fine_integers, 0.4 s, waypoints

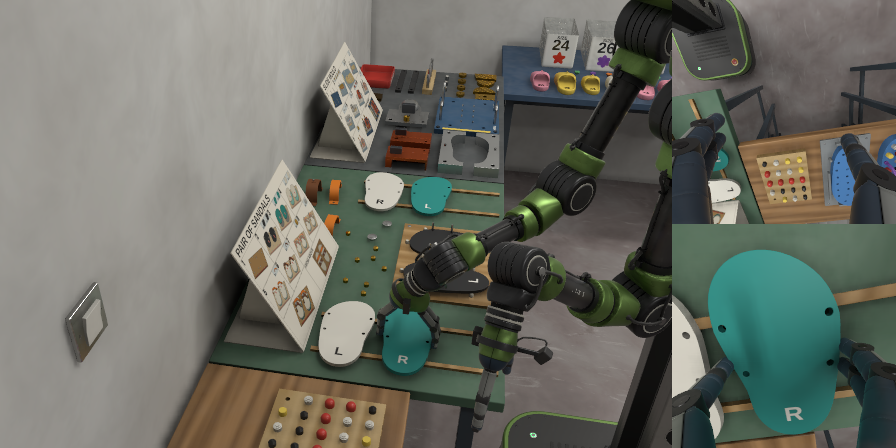R 529 119 23, 0 0 -100, -100 7 0, 111, tips 0 -64 146, 12 65 147, -12 64 147. L 359 460 231, 0 0 -100, 25 97 0, 126, tips 0 72 146, 12 -72 147, -12 -72 147. Base. Camera 449 1327 1139, 17 -81 -56, -98 -20 0
52936,11897,2279,21398,-22979,-5,11110,0,-6361,14573,1151,6476,14669,-1151,6442,14654,35854,45986,23109,4019,31154,-49,12610,0,7245,14586,1151,-7150,14655,-1152,-7193,14680,0,0,0

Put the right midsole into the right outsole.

52922,11882,3288,21396,-22978,-6,9448,0,-3527,14679,1151,4143,14964,-1151,4037,14854,35850,45985,23109,4019,31156,-49,11801,0,6445,14586,1151,-6250,14655,-1152,-6393,14680,3,-4,-1
